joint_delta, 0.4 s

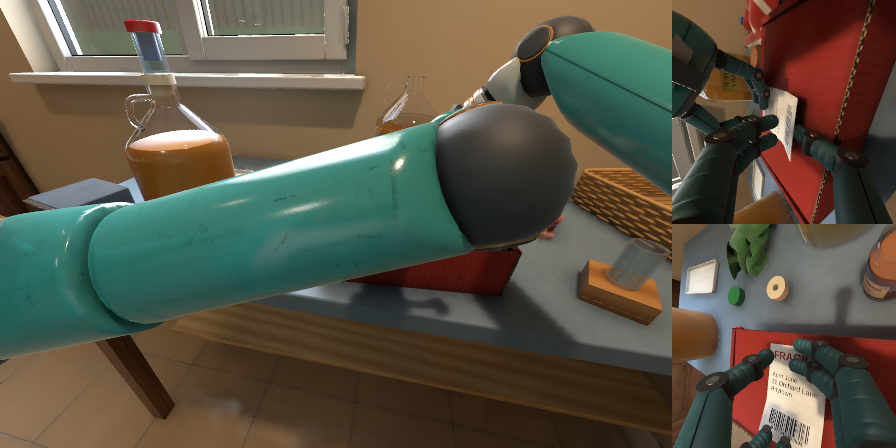R joints 60 11 -11 64 45 -79 108, 627 -8 103, 27 55 -79, 19 -84 -51, 18, tips 0 -20 145, 12 18 147, -12 12 144. L joints 52 13 -56 99 -13 -91 74, 532 -16 104, 83 6 -55, -55 -7 -83, 14, tips 0 17 146, 12 -14 147, -12 -14 146. Torso joints 473. Base. Head 12 32. Camera 194 18 287, 83 17 -53, 21 -98 0

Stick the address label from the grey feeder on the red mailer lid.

R494497499487497513490523t500500500i500500500m500547505 L500499499513499486497499t500499500i500500500m500501500 T499 B500500500
